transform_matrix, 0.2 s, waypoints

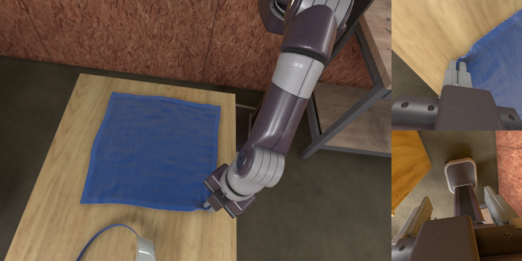R 349 12 1246, 0 0 -100, 0 -100 0, 94. L 186 746 1031, 18 9 -98, 78 -63 8, 5. Camera 268 916 1635, -1 -51 -86, -98 -17 12
right matrix: 1.000 0.000 -0.001 0.349 0.000 -1.000 -0.002 0.012 -0.001 0.002 -1.000 1.246; gripper: 0.094
left matrix: 0.605 0.775 0.180 0.186 0.774 -0.626 0.094 0.746 0.185 0.082 -0.979 1.031; gripper: 0.005

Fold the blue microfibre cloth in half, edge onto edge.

right matrix: 1.000 0.000 -0.001 0.349 0.000 -1.000 -0.001 0.012 -0.001 0.001 -1.000 1.246
left matrix: 0.607 0.775 0.176 0.186 0.774 -0.626 0.090 0.744 0.181 0.082 -0.980 1.028; gripper: 0.000
